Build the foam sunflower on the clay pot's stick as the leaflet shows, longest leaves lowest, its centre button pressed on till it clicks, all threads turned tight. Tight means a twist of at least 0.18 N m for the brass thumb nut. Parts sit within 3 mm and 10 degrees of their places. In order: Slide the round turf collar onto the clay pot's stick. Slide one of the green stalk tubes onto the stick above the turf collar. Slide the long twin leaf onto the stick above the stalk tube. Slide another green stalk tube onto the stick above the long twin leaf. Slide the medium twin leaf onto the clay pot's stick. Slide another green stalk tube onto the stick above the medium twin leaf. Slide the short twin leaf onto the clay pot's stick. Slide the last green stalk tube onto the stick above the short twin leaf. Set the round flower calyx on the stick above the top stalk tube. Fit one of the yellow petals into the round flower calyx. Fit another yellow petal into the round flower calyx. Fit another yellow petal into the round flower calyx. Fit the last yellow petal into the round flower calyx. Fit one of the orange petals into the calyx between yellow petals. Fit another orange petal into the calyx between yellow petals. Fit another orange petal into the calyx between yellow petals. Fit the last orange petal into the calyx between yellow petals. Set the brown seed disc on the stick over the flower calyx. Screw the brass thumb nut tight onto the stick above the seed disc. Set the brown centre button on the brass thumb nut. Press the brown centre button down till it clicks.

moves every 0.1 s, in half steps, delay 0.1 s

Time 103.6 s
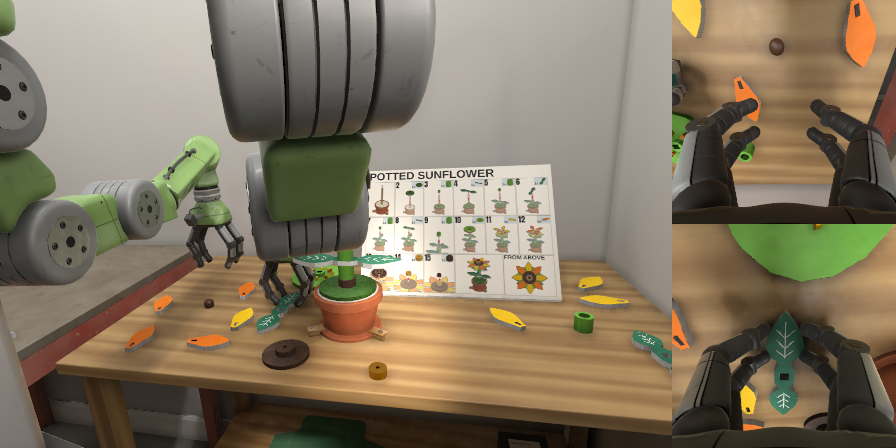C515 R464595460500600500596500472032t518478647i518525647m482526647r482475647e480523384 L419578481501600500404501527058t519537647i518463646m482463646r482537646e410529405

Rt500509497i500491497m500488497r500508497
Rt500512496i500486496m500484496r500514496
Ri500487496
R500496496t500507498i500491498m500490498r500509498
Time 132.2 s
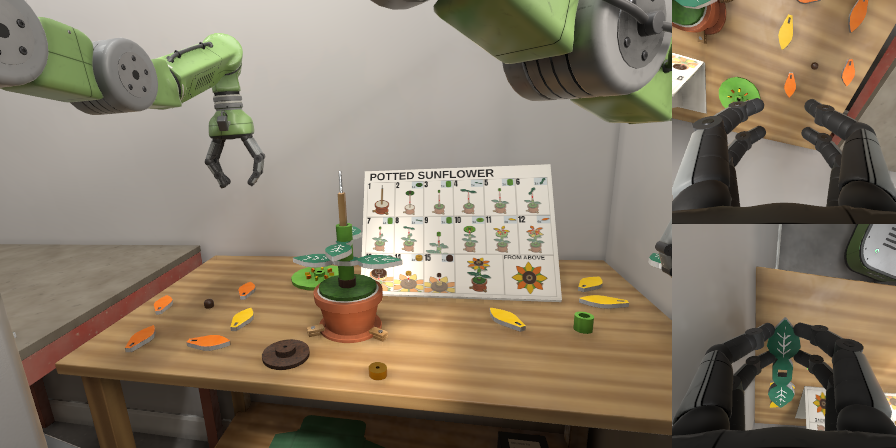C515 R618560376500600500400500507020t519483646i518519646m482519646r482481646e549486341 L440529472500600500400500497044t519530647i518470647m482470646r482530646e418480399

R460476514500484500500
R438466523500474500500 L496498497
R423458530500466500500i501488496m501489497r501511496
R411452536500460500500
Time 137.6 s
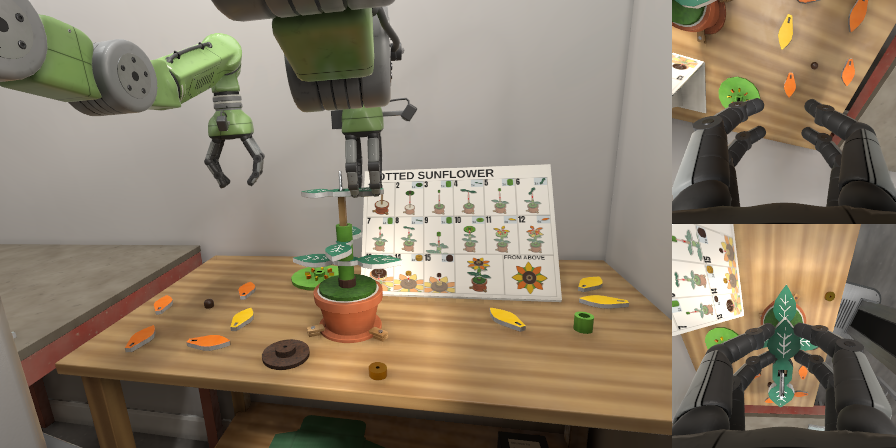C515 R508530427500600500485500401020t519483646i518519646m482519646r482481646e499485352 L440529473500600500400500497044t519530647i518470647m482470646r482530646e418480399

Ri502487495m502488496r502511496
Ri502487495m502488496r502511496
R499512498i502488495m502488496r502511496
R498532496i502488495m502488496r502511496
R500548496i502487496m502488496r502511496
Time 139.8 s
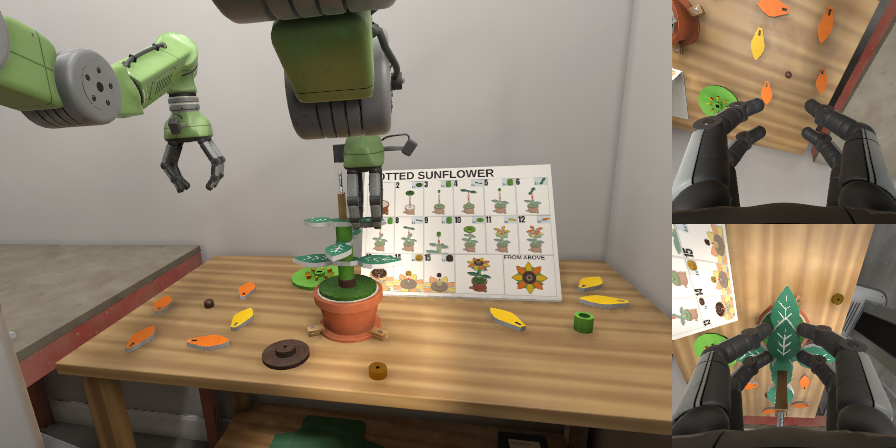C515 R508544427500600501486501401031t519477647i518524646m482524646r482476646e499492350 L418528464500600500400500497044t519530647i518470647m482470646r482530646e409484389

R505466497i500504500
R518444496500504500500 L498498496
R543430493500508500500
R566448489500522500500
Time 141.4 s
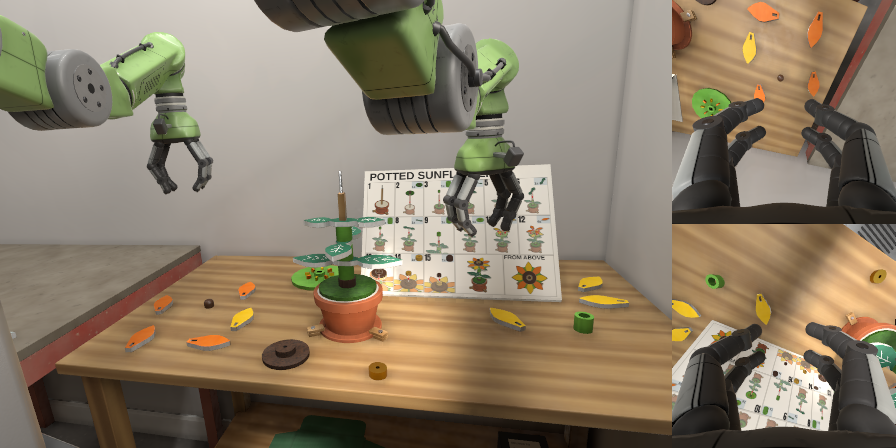C515 R560549421500600499402500481048t518468647i518532646m482532646r482468646e520492355 L414528462500600500400500497044t519530647i518470647m482470646r482530646e407484387

R584540487507566497500
R582540486514566496500
R580544487519564493500
R573546485525558488500
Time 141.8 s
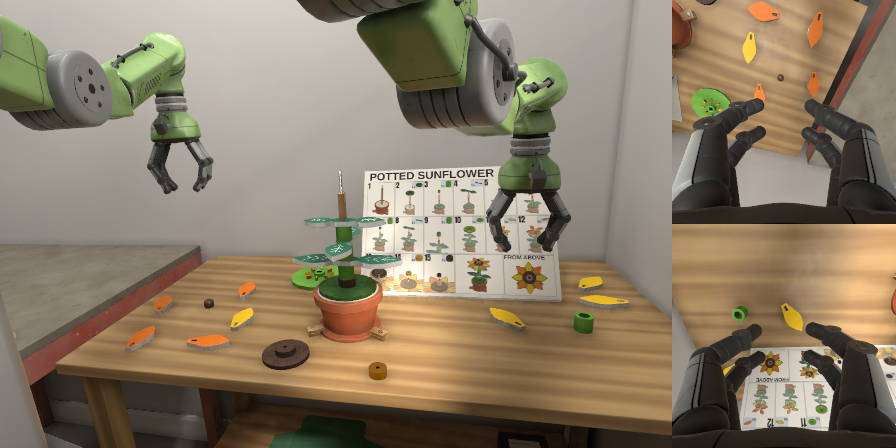C515 R578558419501600503404500528048t518468647i518532646m482532646r482468646e529492356 L414528462500600500400500497044t519530647i518470647m482470646r482530646e407484387

R563546488529552482500
R552544489531544477500
R542540491532538474500
R536536492529532473500
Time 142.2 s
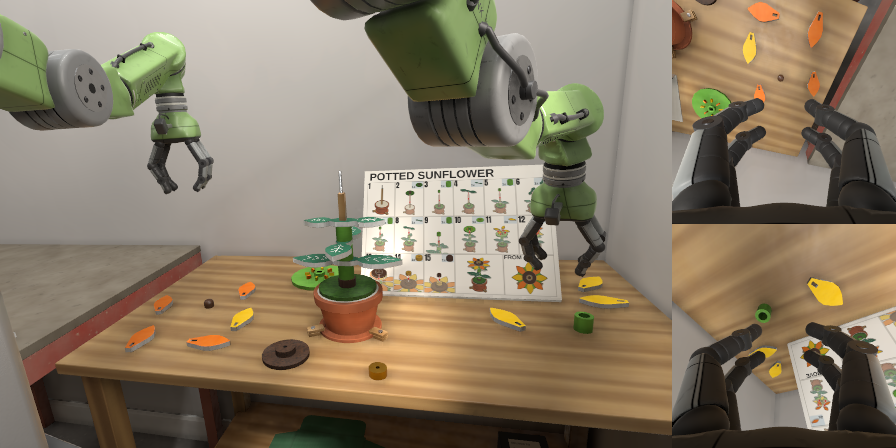C515 R592567417515597518422501562048t518468647i518532646m482532646r482468646e529497350 L414528462500600500400500497044t519530647i518470647m482470646r482530646e407484387

R528534493527526472500
R524532495525522473500
R522532494522522472500
R521528497520520473500
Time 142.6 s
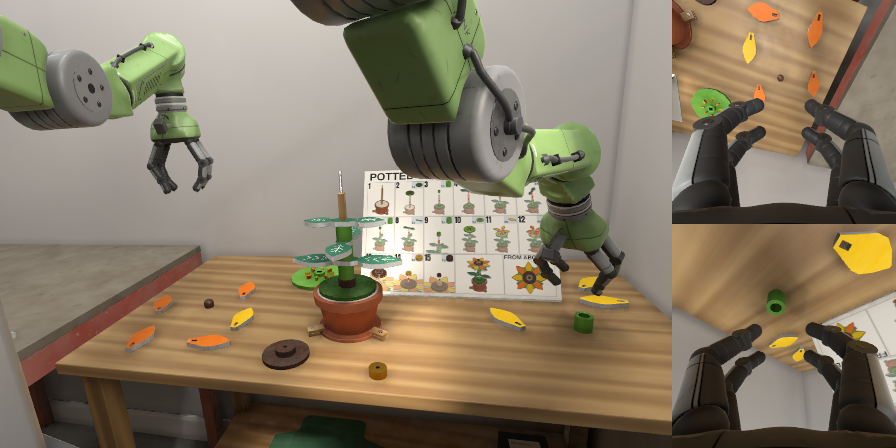C515 R600575416537588530436500577048t518468647i518532646m482532646r482468646e524503343 L414528462500600500400500497044t519530647i518470647m482470646r482530646e407484388

R516524497516516477500
R510514498512510483500
R504506498
hold
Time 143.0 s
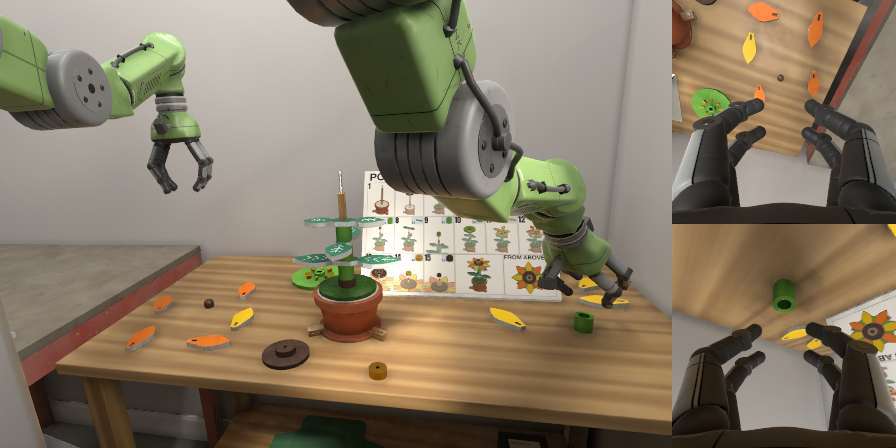C515 R605579415553578534446500584048t518468647i518532646m482532646r482468646e521506341 L414528462500600500400500497044t519530647i518470647m482470646r482530646e407484388

hold
hold
R497512499t500502500i500498500m500497500r500502500
R497526499t500506499i500492499m500492499r500508499
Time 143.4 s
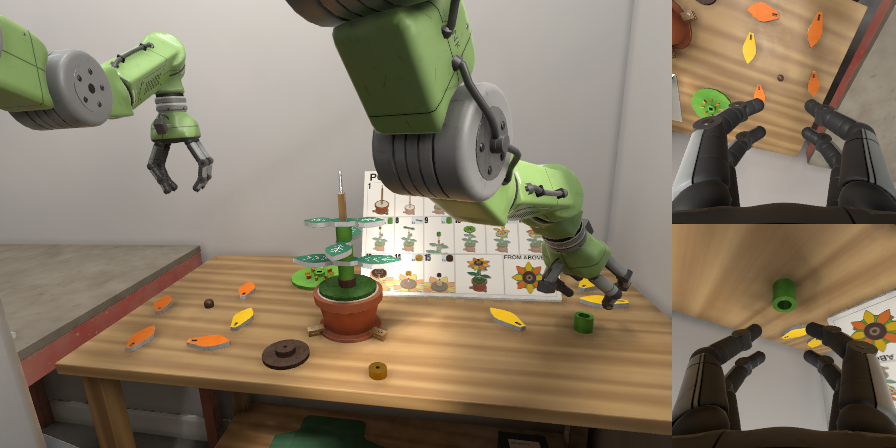C515 R605580415554577535446500584048t518468647i518532646m482532646r482468646e520506341 L414528462500600500400500497044t519530647i518470647m482470646r482530646e407484388

R497536499t500501500i500498500m500498500r500502500
R498538501m500501500r500499500
R497536499r500497501e515496517
R497530499
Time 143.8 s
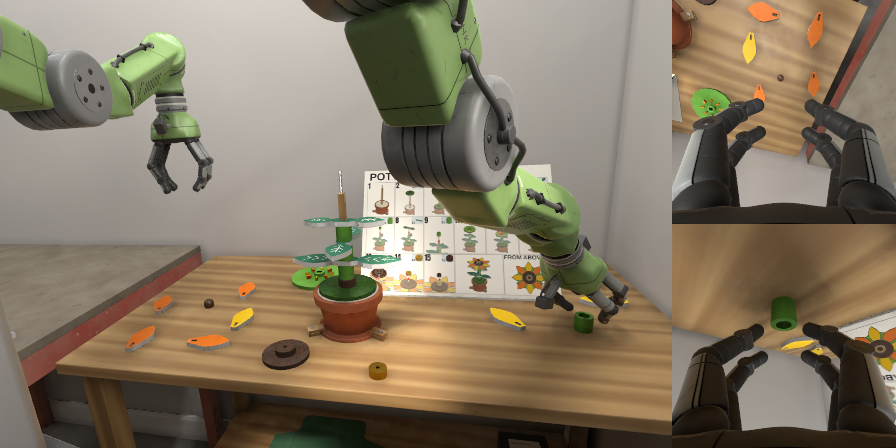C515 R604588416554577534446500584043t518470646i518529646m482529646r482471646e523505343 L414528462500600500400500497044t519530647i518470647m482470646r482530646e407484388

R496516497i500501500
R497502499
hold
hold
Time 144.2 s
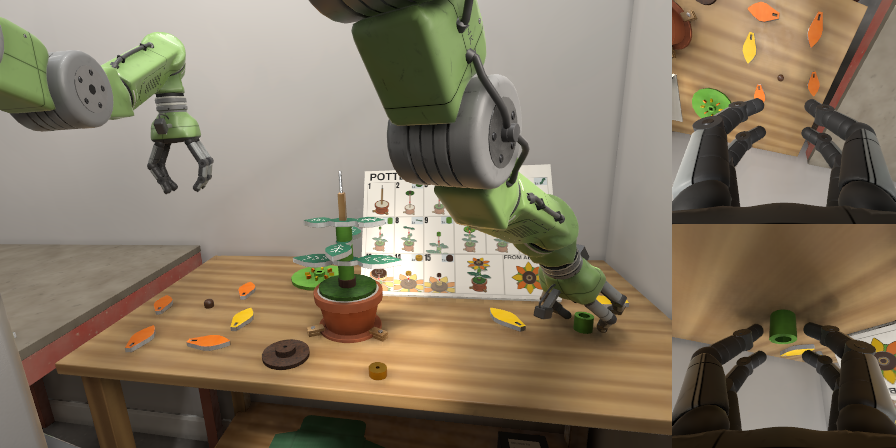C515 R604591416554577534446500584045t518470646i518530646m482530646r482470647e524504345 L414528462500600500400500497044t519530647i518470647m482470646r482530646e407485388

Rt500503500i500498500m500498500r500503500
Rt500508500i500492500m500492500r500509500
Rt500506500i500495500m500495500r500505500
Rt500504499i500494499m500494499r500507498
Rt500502500i500499500m500499500r500502500
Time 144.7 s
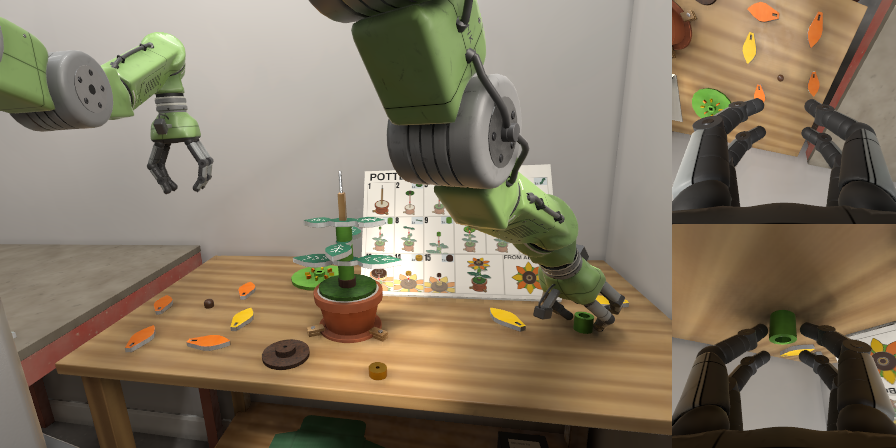C515 R604591416554577534446500584033t518476647i518525646m482525646r482476647e524504345 L414528462500600500400500497044t519530647i518470647m482470646r482530646e407485388

Rt500504500i500496500m500496500r500504500
Rr500503501
Rt500503500i500496500m500496500r500503500
Rt500501500i500498500m500499500
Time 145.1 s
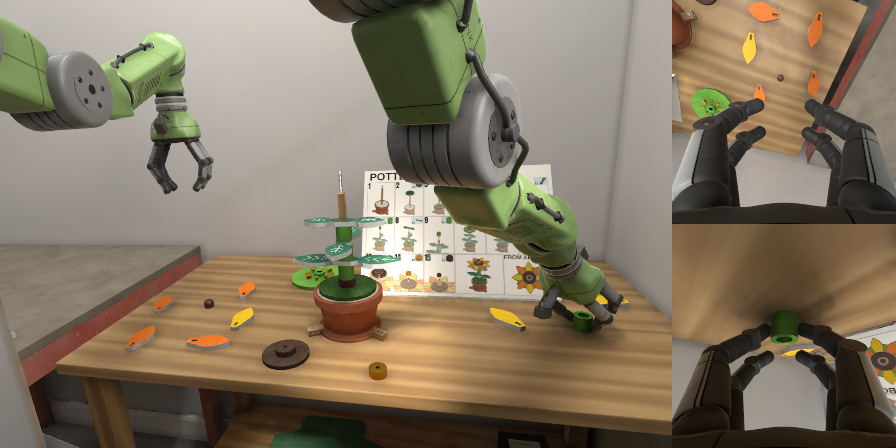C515 R604591416554577534446500584026t518480646i518522646m482520646r482480647e524504345 L414528462500600500400500497044t519530647i518470647m482470646r482530646e407485388

Rt500505498i500493498m500494498r500507497
Rt500509497i500487496m500489496r500512496
Rt500510496i500486495m500488495r500512495
Rt500511497i500485495m500491497r500509497
Rm500495499
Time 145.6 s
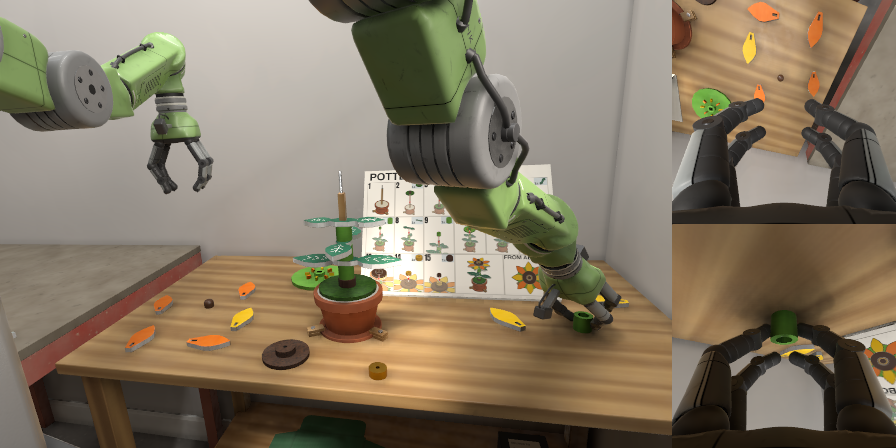C515 R604591416554577534446500584023t518481646i518520646m482511643r482490643e524504345 L414528462500600500400500497044t519530647i518470647m482470646r482530646e407485388

hold
Rm500499500r500501500
Rt500508497i500489497m500502501r500498501
Rt500505498i500493498m500506502r500495502
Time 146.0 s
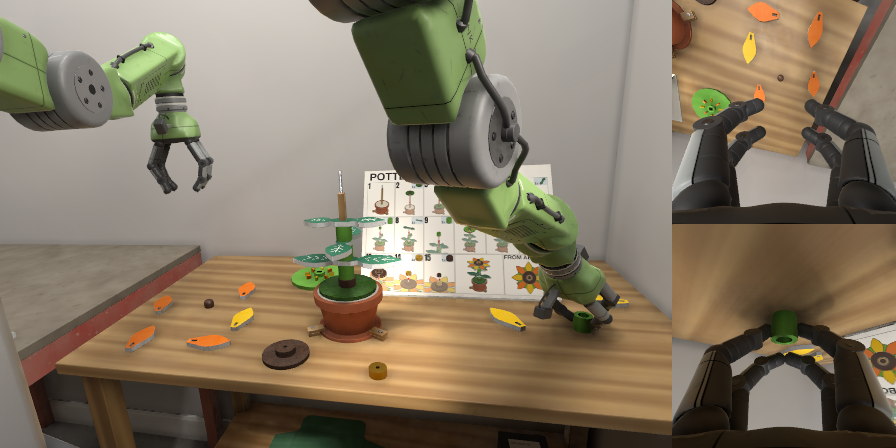C515 R604591416554577534446500584023t518481646i518520646m482508642r482493642e524504345 L414528462500600500400500497044t519530647i518470647m482470646r482530646e407485388

Rt500503499i500495499m500507503r500493503
R499494498i500496499m500507502r500493502
R499478498t500504499i500494499m500502501r500497501
R497458499t500506498i500491497m500498499r500502499
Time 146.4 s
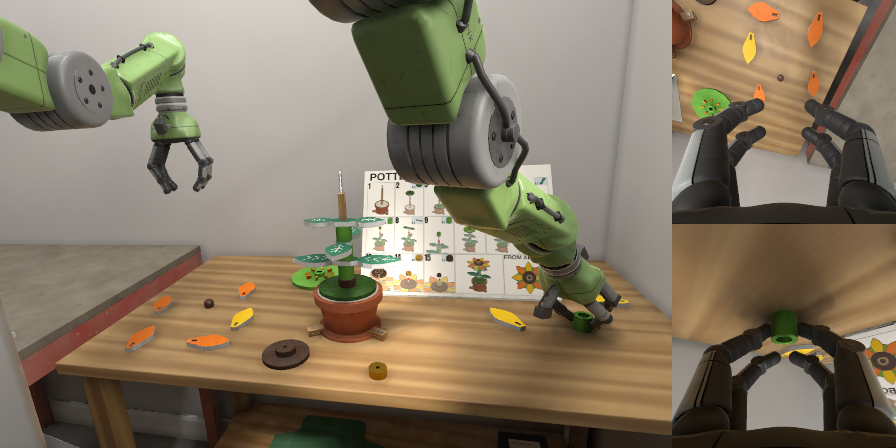C515 R604591416554577534446500584024t518481647i518521646m482514645r482487645e524504345 L414528462500600500400500497044t519530647i518470647m482470646r482530646e407485388

R487440502497500504500t500509497i500487496m500493498r500507498
R472432502494500507500
R459438506491500513500t500510497r500505498
R448448507489500519500t500508498i500490497m500500501r500501500
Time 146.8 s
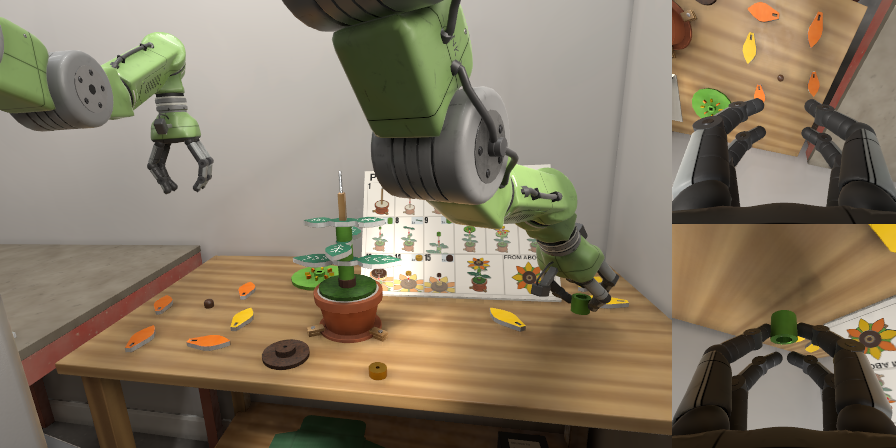C515 R602580416552578533446500584023t518481646i518520646m482510643r482491643e519507341 L414528462500600500400500497044t519530647i518470647m482470646r482530646e407485388

R443452511487500519500t500506498i500492498m500504501r500497501
R441456510487500519500t500505499i500494499m500505502r500494503
R439456511488500521500t500504499i500495499m500506501r500494502
R438456509486500522500t500503499i500496499m500505501r500495502
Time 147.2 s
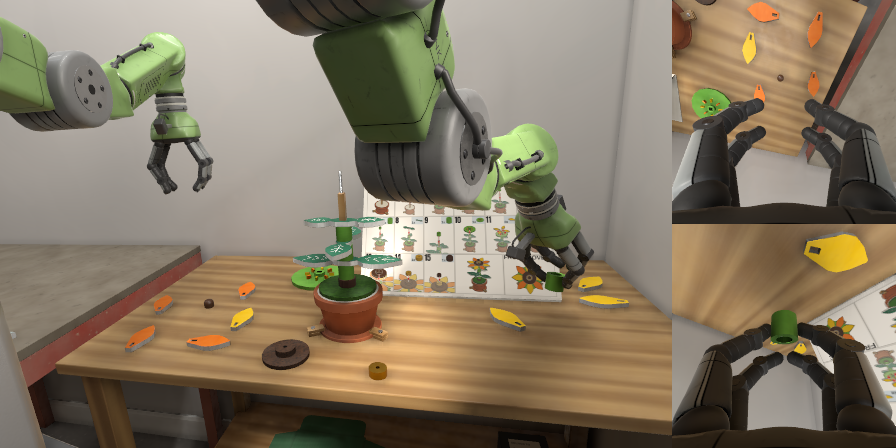C515 R590571418542587526446500584024t518481647i518521647m482512644r482490644e516507341 L414528462500600499400500497044t519530647i518470647m482470646r482530646e407485388

R434452511484500523500i500496499m500504501r500496501
R434452509484500523500t500502499i500497499
R430448511484500523500m500502501
R426446511486502522500
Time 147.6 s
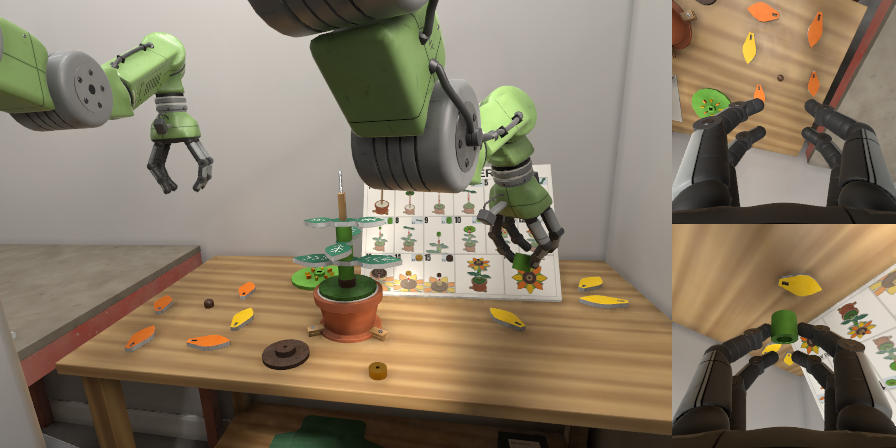C515 R577561420528594518446500584025t518481647i518521647m482517646r482485646e515504344 L414528462500600500400500497044t519530647i518470647m482470646r482530646e407485388

R417440513487502519500t500505498i500493498m500497499r500503499
R411438513488500517500t500507498i500491497m500495498r500505498
R405434514i500490497m500494498r500505498
R403434515r500504499
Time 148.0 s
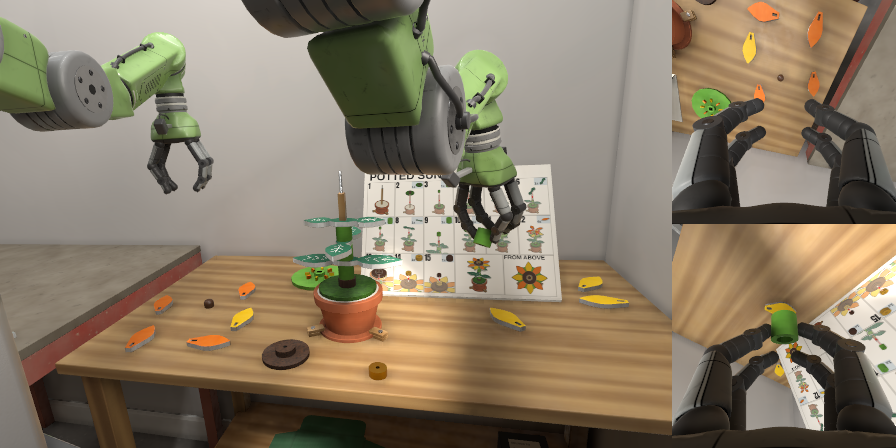C515 R560550422516598510446500584024t518481647i518521647m482515645r482487645e514501349 L414528462500600499400500497044t519530647i518470647m482470646r482530646e407485388

R400434512501500497500i500491498m500499500r500501500
R400432512505500491500t500505499i500493499m500502501r500498501
R401434511510500484500t500504499i500495499m500503501r500497501
R401434511514500478500t500503499m500504501r500496501
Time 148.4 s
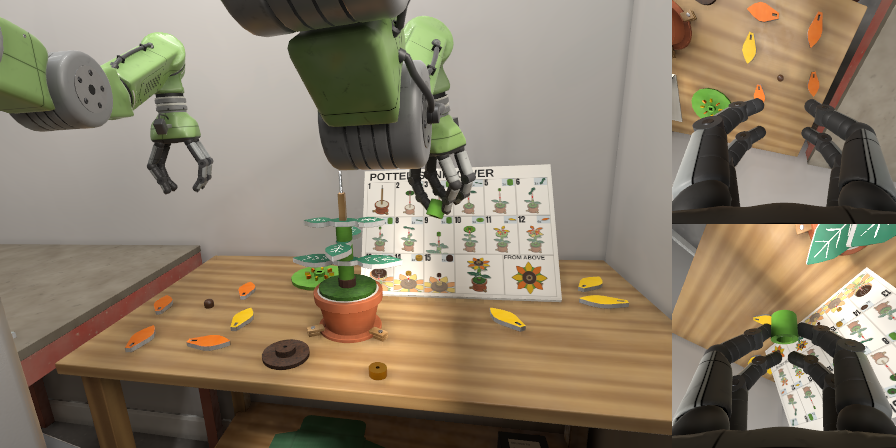C515 R540536425518598511446500584024t518481647i518521647m482512644r482489644e506500348 L414528462500600499400500497044t519530647i518470647m482470646r482530646e407485388

R403438510517500474500i500496499
R406438511518500472500t500502499m500503501r500497501
R409442510518500472500i500497499
R409442510516500473500m500502501r500498501
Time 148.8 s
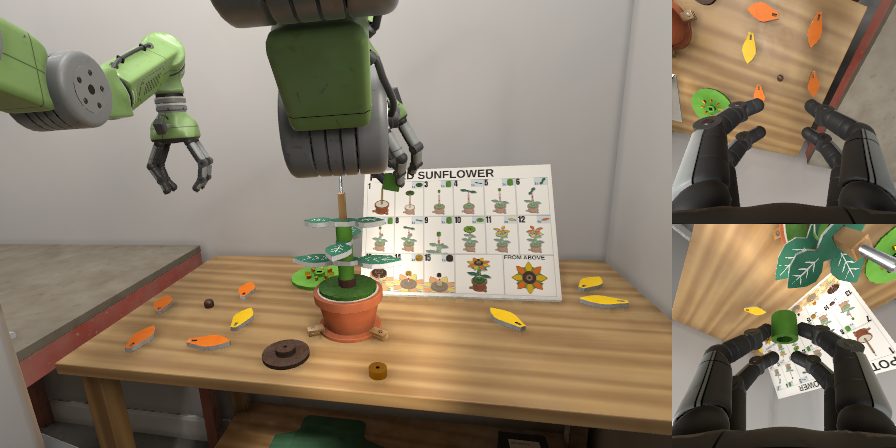C515 R521523428535591522446500584025t518481647i518521647m482516645r482486645e496500345 L414528462500600499400500497044t519530647i518470647m482470646r482530646e407485388

R414446510517500474500m500501500r500499500
R422450508516500477500t500504499i500494498m500499500r500501500
R444476504512500483500m500498499r500502499
R468502502506500490500t500506499i500492498m500496499r500504499
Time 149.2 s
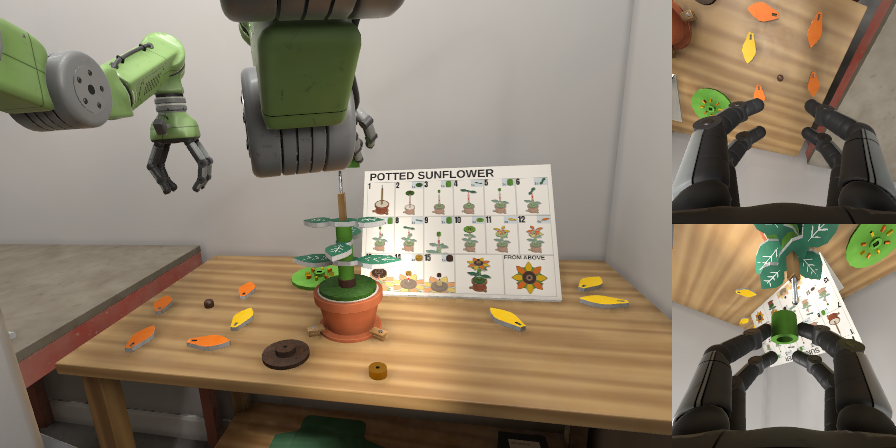C515 R503512431551580532446500584025t518481647i518521647m482517646r482484646e488499345 L414528462500600499400500497044t519530647i518470647m482470646r482530646e407485388

R488510499502500495500t500505498i500493498m500497499r500503499
Ri500494498m500499500r500501500e502488490
Rt500503498i500495498m500501500r500499500e503486492 Le501502502
R503500496t500503499i500496499m500502501r500498501
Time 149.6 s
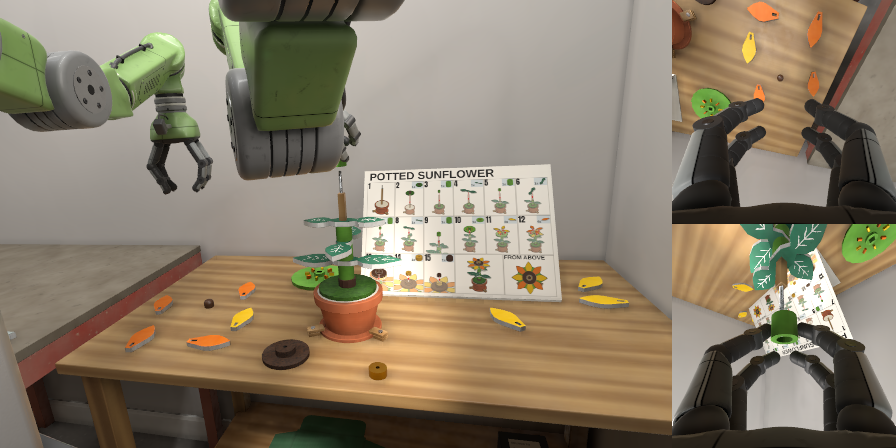C515 R499512431555576534446501584024t518481647i518521647m482514645r482487645e485499344 L414528462500600499400500497044t519530647i518470647m482470646r482530646e407485388

Ri500495499
R501502497t500507498i500491497m500497499r500503499
R502514495503500501500t500508497i500488496m500494497r500506497
R506530493504500503500t500507498i500490497m500495498r500505498
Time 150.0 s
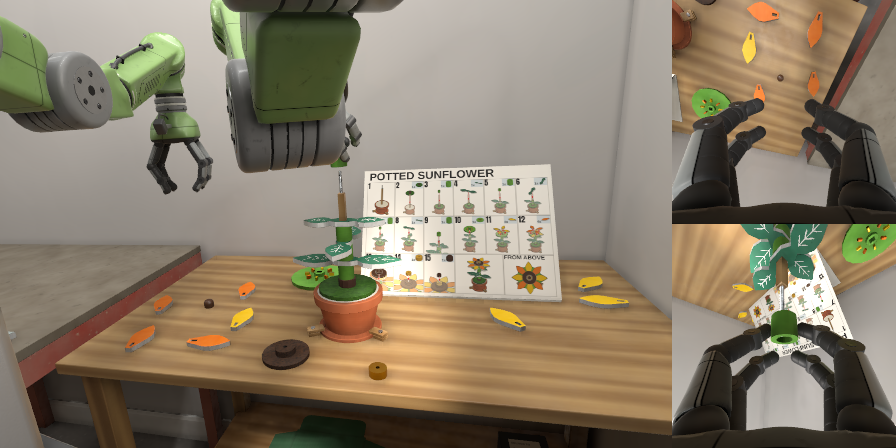C515 R499512431555576534446501584024t518481647i518521647m482515646r482486646e486498344 L414528462500600500400500497044t519530647i518470647m482470646r482530646e407485388

R506544493t500506499i500492498m500499500r500501500
R502548495m500502501r500498501
R500542496t500505498i500493498m500503501r500497501
R501534497t500504499i500494499m500504501r500496501
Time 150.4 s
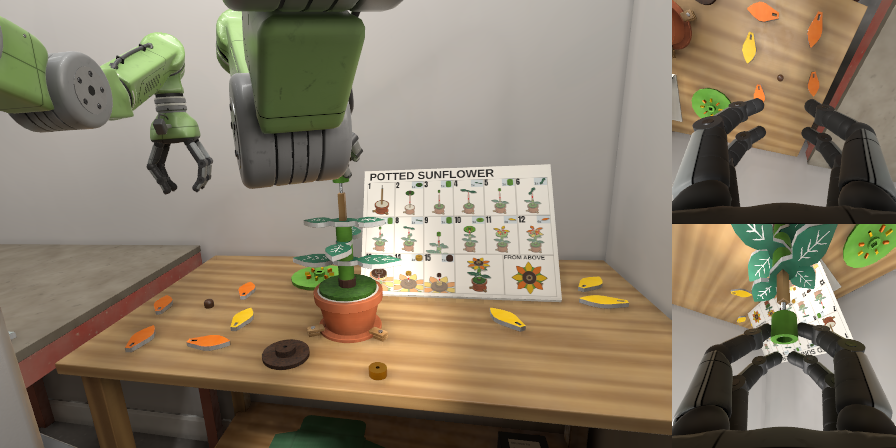C515 R500520431554577535447499584024t518481647i518521647m482512644r482490644e487501340 L414528462500600500400500497044t519530647i518470647m482470646r482530646e407485388

R501532497t500503499i500495499
R501538497i500496499m500503501r500497501
R501546497t500503499m500503501r500497501
R501550497t500502499i500497499
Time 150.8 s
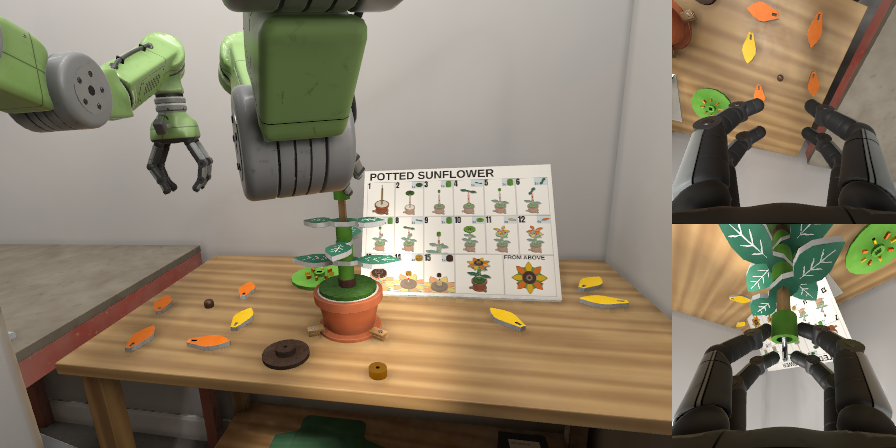C515 R500528431554577535447499585024t518481647i518521647m482515645r482486645e488503338 L414528462500600499400500497044t519530647i518470647m482470646r482530646e407485388

R501542497
R501528497
R501512497t500505498i500493498m500498499r500502499
Rt500507498i500490497m500494498r500506498
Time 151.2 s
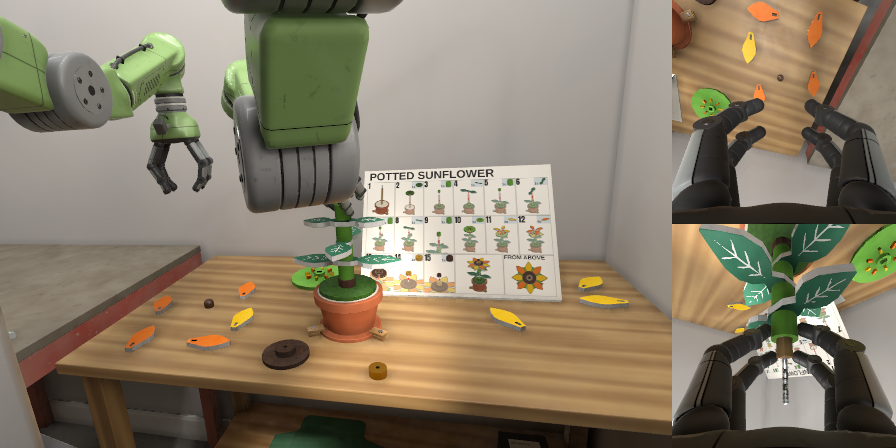C515 R500537431554577535447499585025t518480647i518521647m482517646r482484646e488505337 L414528462500600500400500497044t519530647i518470647m482470646r482530646e407485388

Rt501508498i500488497m500492498r500507498
Rt501509497i500486496m500492498r500508498
Rt500507498i500489497m500497499r500503499
Rt500506498i500492497m500502500r500499500
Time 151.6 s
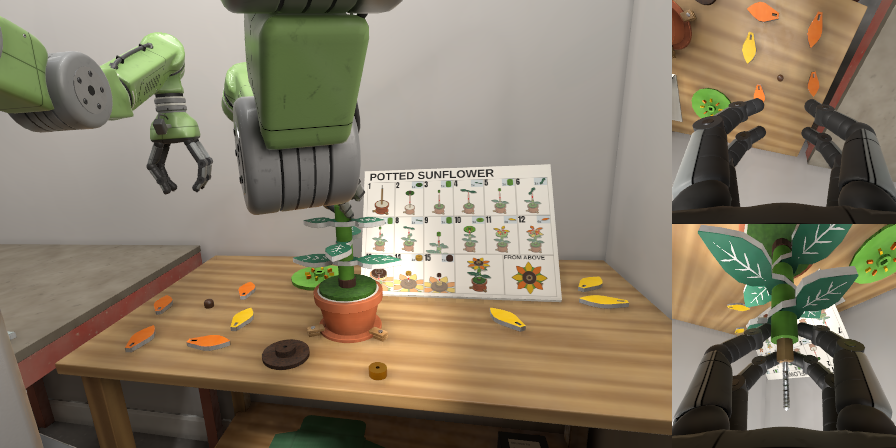C515 R500537431554577535446499584023t519481647i518520647m482510644r482491644e488506337 L414528462500600500400500497044t519530647i518470647m482470646r482530646e407485388

Rt500505498i500493498m500504501r500496501 Lt500504501i500496501m500496501r500504501
Lt500522502i500478502m500478502r500522502
Lt500548496i500452496m500452496r500548496
Lt500559483i500439484m500441486r500559486
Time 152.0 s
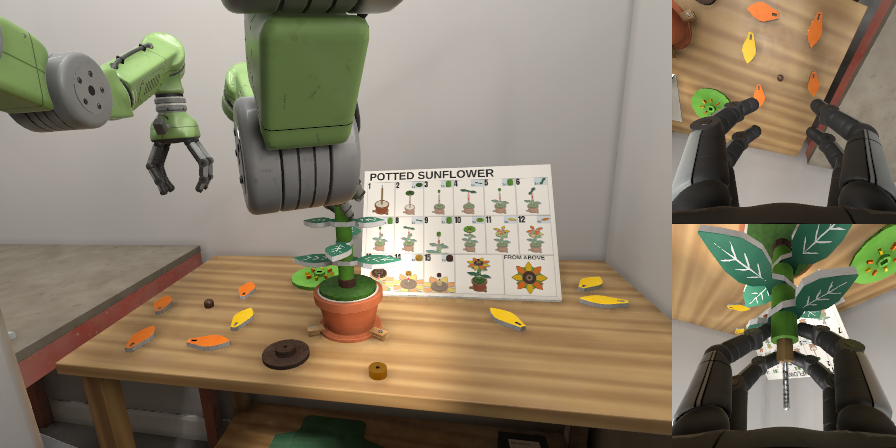C515 R500537431554577535446499584024t518481646i518521647m482512644r482489644e488506337 L414528462500600499400500497071t519544649i518457649m482457649r482543649e407485388

Lt500546479i500449480m500449480r500551480
Lt500525483i500471483
Lt500509493r500512491
hold
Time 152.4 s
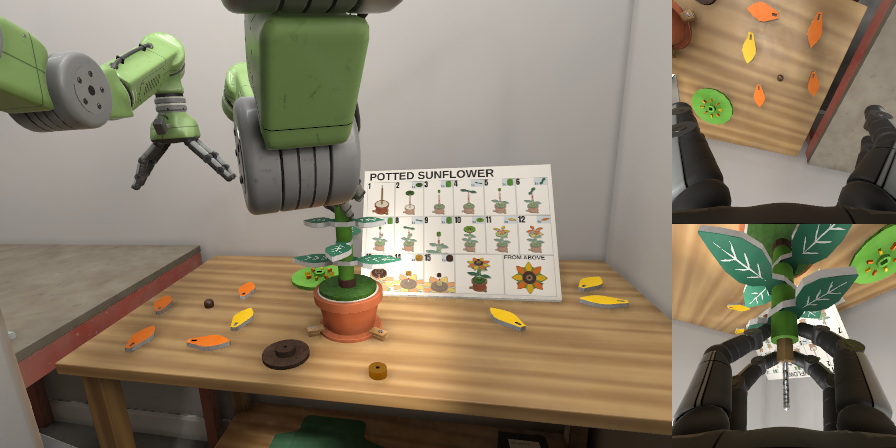C515 R500537431554577535446499584024t518481646i518521647m482513644r482489644e488506337 L414528462500600499400500497126t519592635i518398630m482400631r482601631e407485388

hold
Lt500502497
Rt500504499i500494498m500502501r500498501
Rt500502499i500497499m500501500r500499500 Lt500495504i500503500m500506504r500494504
Rt500501500i500499500m500499500r500501500 Lt500489509i500509503m500512507r500488507
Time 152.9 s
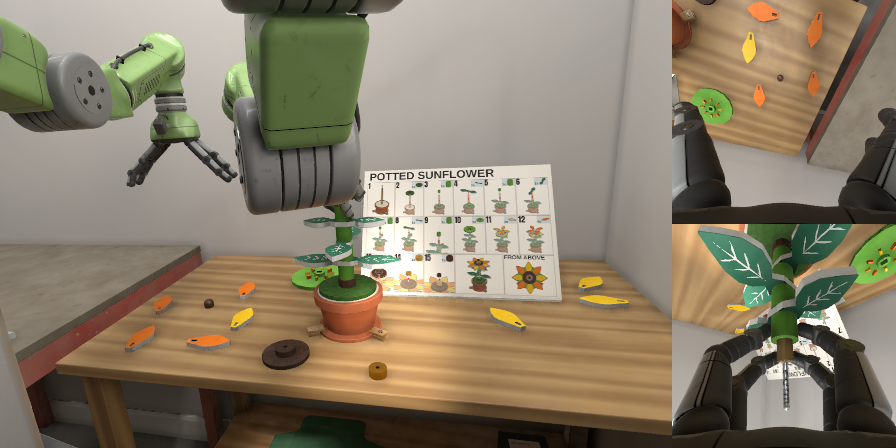C515 R500537431554577535446499584024t518481646i518521647m482513645r482488644e488506337 L414528462500600499400500497126t519601627i518401633m482398629r482602629e407485388

Rt500499500i500501500m500500499r500500499 Lt500489509i500510504m500512507r500487508
Rt500498500i500502500m500501500r500499500 Lt500494505i500507503m500509505r500493504
Rt500498500i500502500m500503500r500497500 Lt500495503i500503502m500502501r500496502
Rt500497500i500503500m500504501r500496501 Lt500499500m500503501r500498501
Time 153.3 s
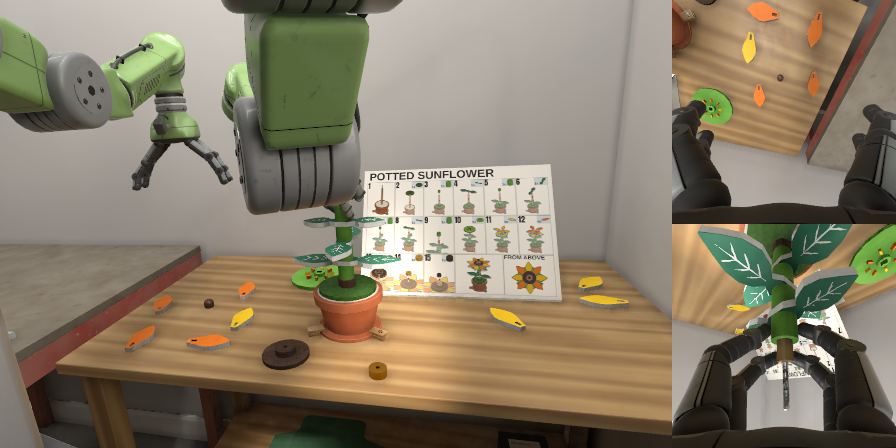C515 R500537431554577535446499584027t518480647i518522647m482513644r482488644e488506337 L414528462500600499400500497126t519590636i518411637m482410637r482590636e407485388

R495490494t500492500i500508500m500512501r500487501 L510502502502502499500t500496502i500506503m500508504r500493504
R482474486t500491500m500513502r500485502 L527510510504506500500t500502499i500499500m500501500r500501500
R469454477t500494500m500512502 L550520521509512500500t500498501i500505502m500504502r500496502
R456436468i500502500m500507501r500493501 L572528530513518500500t500494503i500510504m500509504r500491504
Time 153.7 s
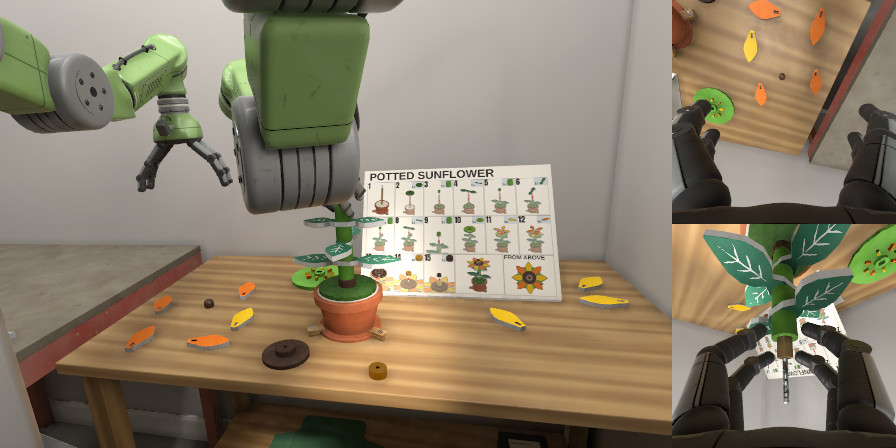C515 R498535430554577535446499584041t518472647i518529647m482523646r482477645e488505336 L416529463500600501400500499126t519587638i518415639m482416639r482586639e408486388

R454428464 L589534538517522499500t500501500i500500501m500498499r500500501
R460428466498500501500r500498500 L598538542519524498500t500499501i500502502m500501501r500497502
R489436472496500506500m500501500 L601540545521526497500t500502499i500493497m500493497r500505497
R533444480492502511500 L601540545520526495500r500503498
